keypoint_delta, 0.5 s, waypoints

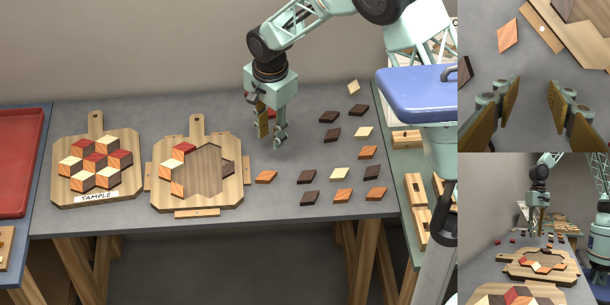R 25 1406 1262, -1 100 0, -67 -1 74, 46. Base. Camera 2285, -5 76 65, 100 6 0

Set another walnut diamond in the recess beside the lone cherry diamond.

R672515551474499483535501515 B500500500
